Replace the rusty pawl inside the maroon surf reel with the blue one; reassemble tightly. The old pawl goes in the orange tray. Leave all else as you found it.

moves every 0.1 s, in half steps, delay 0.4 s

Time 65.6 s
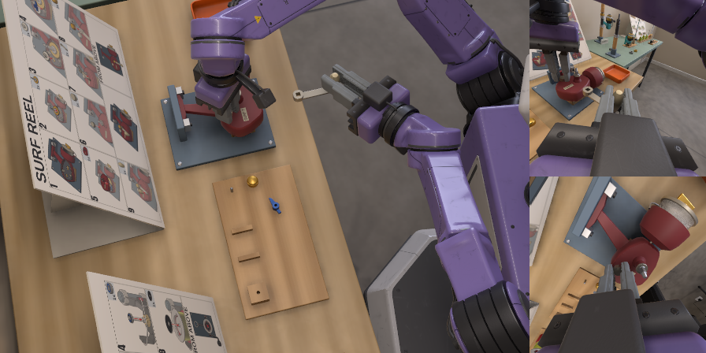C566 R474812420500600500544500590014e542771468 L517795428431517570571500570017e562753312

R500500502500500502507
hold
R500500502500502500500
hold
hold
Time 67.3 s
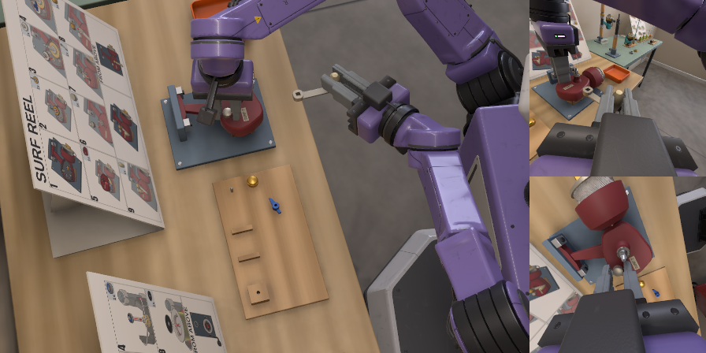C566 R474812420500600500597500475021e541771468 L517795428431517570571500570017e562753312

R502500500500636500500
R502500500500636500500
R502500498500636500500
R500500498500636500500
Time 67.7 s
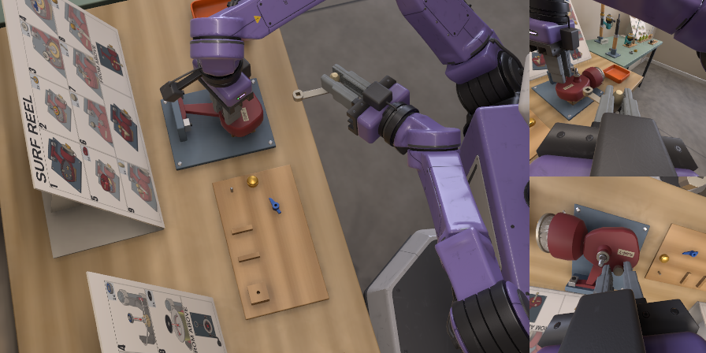C566 R474812420500600500547500412021e541772468 L517795428431517570571500570017e562753312

R500500498500636500500
R500500500500634500500
R500500500500634498500
R500500500500636498500
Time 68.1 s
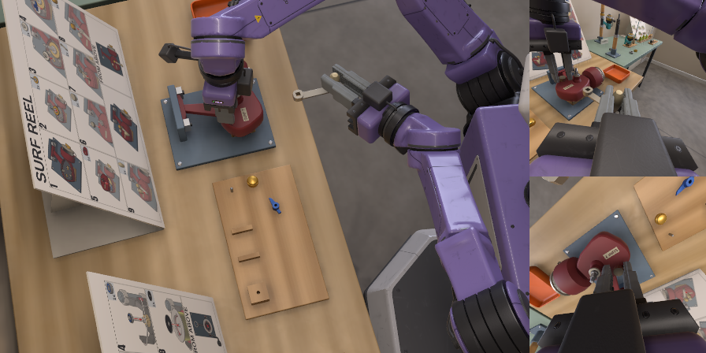C566 R474812420500600500466500406021e541772469 L517795428431517570571500570017e562753312

R500500500500636500500
R500498500500636500500
R500498500500634500500
R500500500500636500500
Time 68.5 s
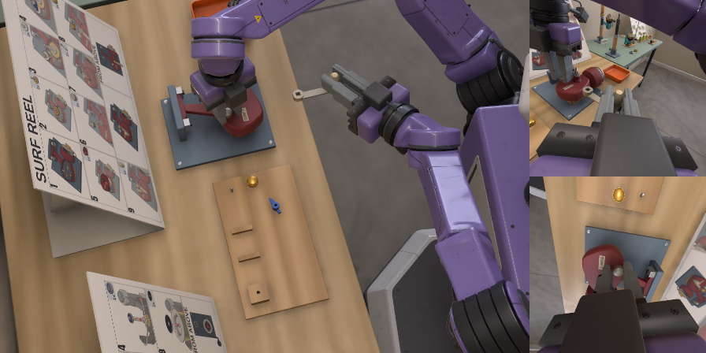C566 R474812420500600500407500462021e541772469 L517795428431517570571500570017e562753312

R500500500500636500500
R500500500500636500500
R500500500500610500500
R500500500500566500500
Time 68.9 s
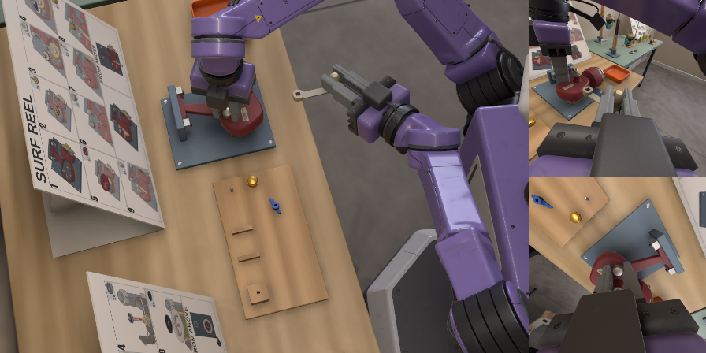C566 R474812420500600500410500543021e541773469 L517795428431517570571500570017e562753312

hold
hold
hold
R502500500500500500479
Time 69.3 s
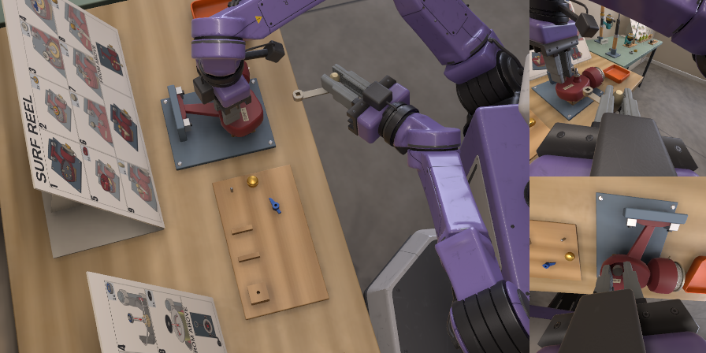C566 R474812420499600500457500590021e540773469 L517795428431517570571500570017e562753312

hold
hold
hold
R500500500500492498500
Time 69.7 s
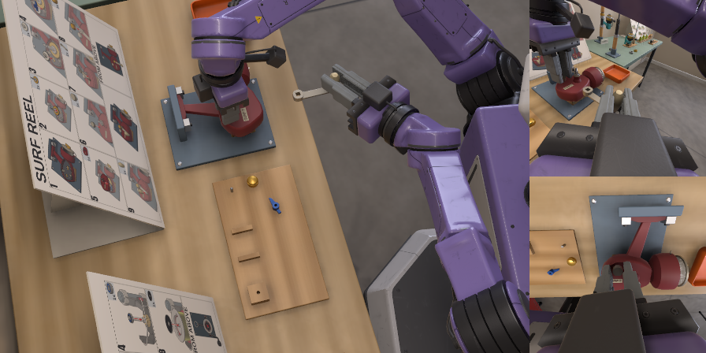C566 R474812420499600500460500591014e540773469 L517795428431517570571500570017e562753312

R500500500500454498500
R500500500500410500500
R500500500500378500500
R500500500500368500500
R500500500500366500500
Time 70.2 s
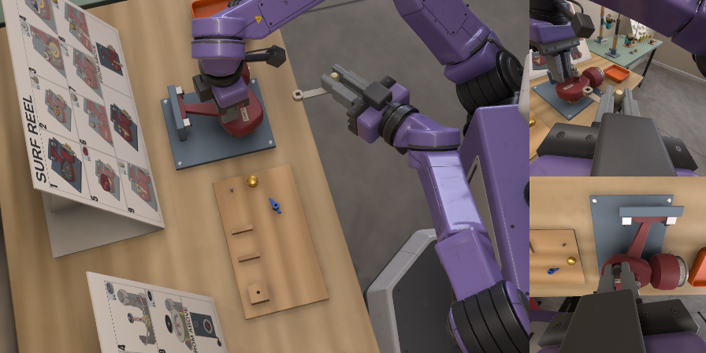C566 R474812420500600500452500588013e540773469 L517795428431517570571500570017e562753312

R500500500500364500500
R500500500500364500500
R500500500500364500500
R500500500500364500500
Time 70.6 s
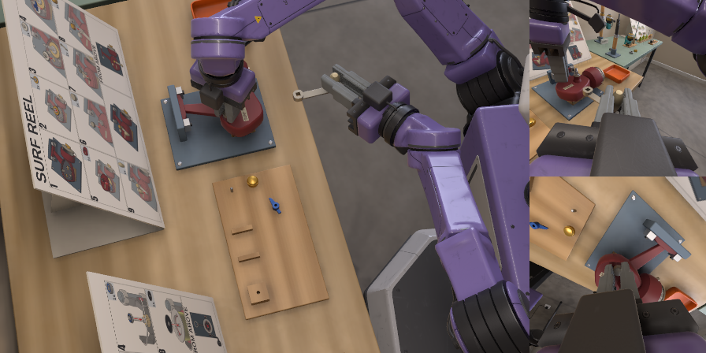C566 R474812420500600500405500530013e541773469 L517795428431517570571500570017e562753312

R500500500500364500500
R500500500500364500500
R500500500500366500500
R500500500500366500500
